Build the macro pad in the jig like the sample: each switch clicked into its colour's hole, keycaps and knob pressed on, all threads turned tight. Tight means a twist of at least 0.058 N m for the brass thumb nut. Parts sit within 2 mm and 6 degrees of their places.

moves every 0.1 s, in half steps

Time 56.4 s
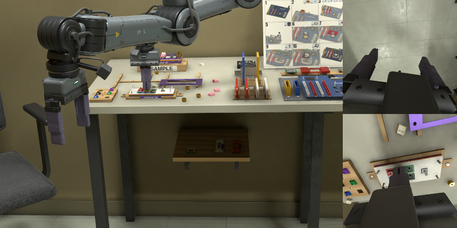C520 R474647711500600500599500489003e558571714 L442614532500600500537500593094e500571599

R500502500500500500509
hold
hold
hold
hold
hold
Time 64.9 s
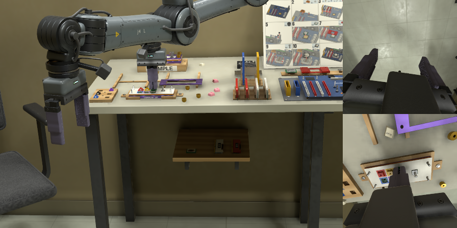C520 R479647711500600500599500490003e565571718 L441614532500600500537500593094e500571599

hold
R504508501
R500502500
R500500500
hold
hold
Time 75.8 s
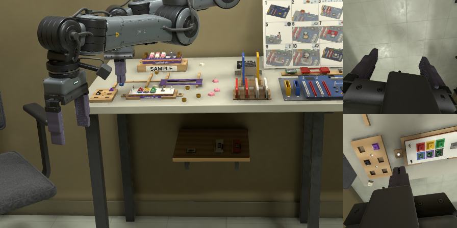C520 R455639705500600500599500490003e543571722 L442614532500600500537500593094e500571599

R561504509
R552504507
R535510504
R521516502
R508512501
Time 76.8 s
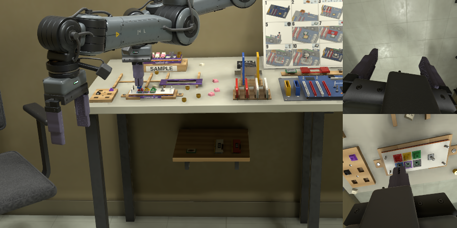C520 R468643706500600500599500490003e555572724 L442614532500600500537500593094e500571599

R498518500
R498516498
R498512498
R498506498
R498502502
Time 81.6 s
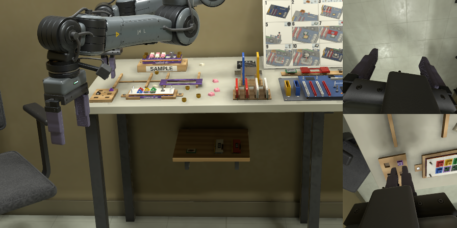C520 R442639720500600500599500490012e531569723 L442614532500600500537500593094e500571599

R500528500500498500500e494500509
R500528500
R500524502
R500522498
R502520498
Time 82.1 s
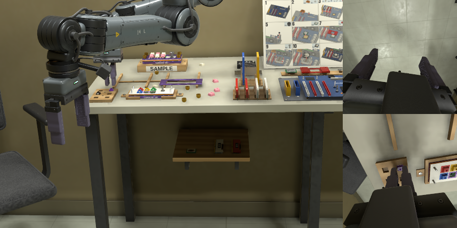C520 R442645720500600500600500491012e530569724 L442614532500600500537500593094e500571599

R500518500
R500514502
R500508500
hold
hold
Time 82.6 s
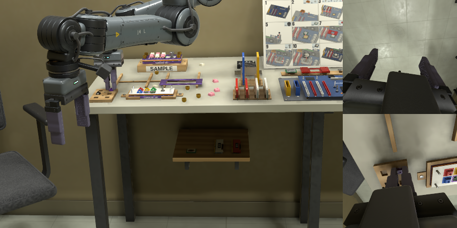C520 R442649719500600500600500491012e529569724 L442614532500600500537500593094e500571599

hold
R500500500500500500488
hold
hold
hold
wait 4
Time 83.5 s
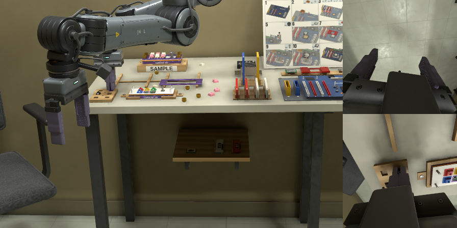C520 R442649719500600500600500491005e529569724 L442614532500600500537500593094e500571599

R500496500
R500492500
R500488500
R502482500500494500500
R511468496500472500500
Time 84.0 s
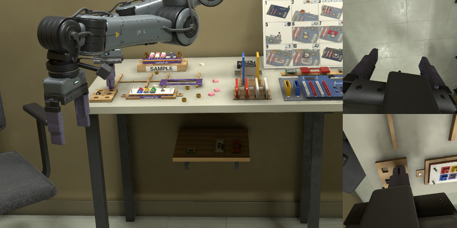C520 R442645719500600500600500496003e530569724 L442614532500600500537500593094e500571599

R524460489500450500500
R541470482500430500500
R556484475500418498500
R560494475500414498500
R558498475500414498500
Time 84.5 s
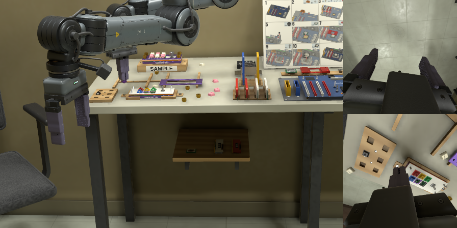C520 R454639714500600500582500557003e542571725 L442614532500600500537500593094e500571599

R558500475500414500500
R558502475500416500500
R556504475500426498500e528500511
R549506479500440498500e520500511
R536510485500458498500e515500514
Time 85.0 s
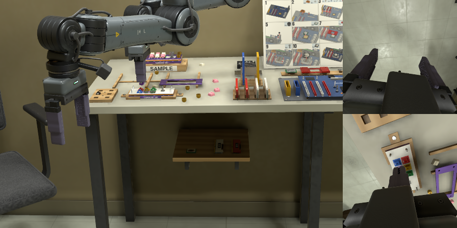C520 R470640707500600501518499598003e551572728 L442614532500600500537500593094e500571599

R524514489498476498500
R511512494498488500500
hold
hold
hold
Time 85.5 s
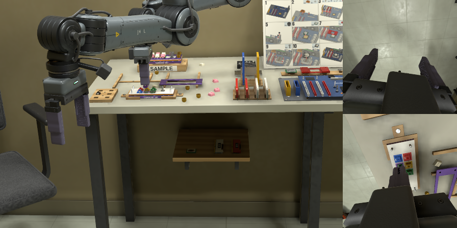C520 R473642706500600500510500599003e552572730 L442614532500600500537500593094e500571599

R500508498
R500516500
R498518502
R498516502
R500510498
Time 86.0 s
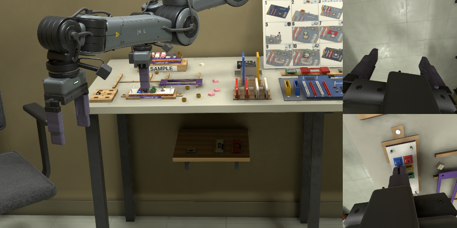C520 R472646706500600500510500599003e551571733 L442614532500600500537500593094e500571599

R500506498
hold
R499502504
R501502504
R505502503
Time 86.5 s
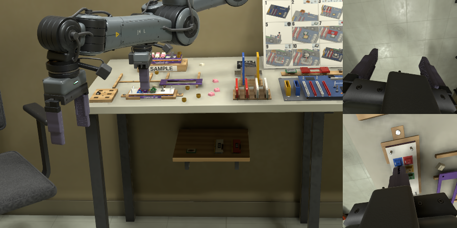C520 R472646706500600500511500599003e551571734 L442614532500600500537500593094e500571599

R506502499
R504504497
R502506498
R498506500
R498506502
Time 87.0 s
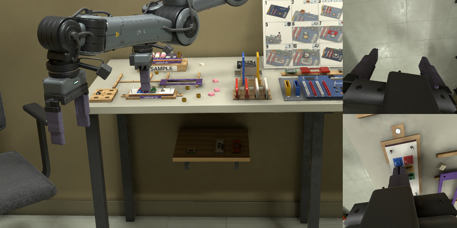C520 R473647706500600500510500599003e551571735 L442614532500600500537500593094e500571599

R502508502
R505512503
R507516503
hold
R507514503502500498500
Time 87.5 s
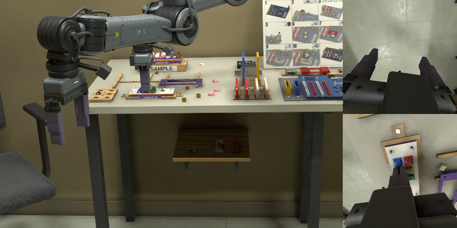C520 R473647706500600500511500599003e551571735 L441614532500600500537500593094e500571599

R502508502
R500502502
R500500502
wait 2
R500502500500500500510
R500502500500500500509
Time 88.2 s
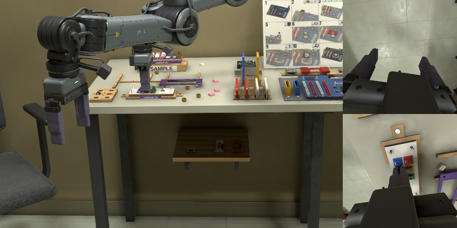C520 R473647706500600500511500599003e551571734 L442614532500600500537500593094e500571599

hold
hold
hold
hold
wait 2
R500480500
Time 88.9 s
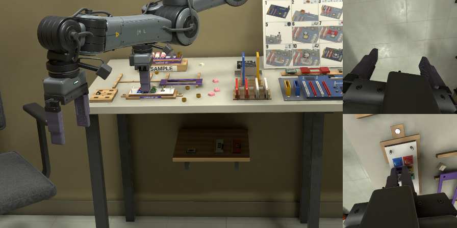C520 R473647706500600500511500599012e550571734 L442614532500600500537500593094e500571599

R496460501
R476454500
R452458505
R426474509
R412490510
